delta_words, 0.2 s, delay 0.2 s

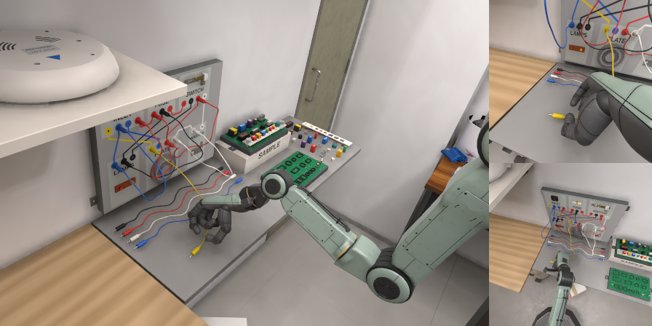R -17 756 739, -30 87 -39, -79 0 62, 9, tips 22 37 129, 23 76 131, 8 53 89, -14 49 80. Base. Camera 790, 7 55 83, 99 -13 0

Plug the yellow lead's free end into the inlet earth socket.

R left 4 down 4 near 3 ccw 1 open 1t500500500i500501500m500500500r500500499 B500500500
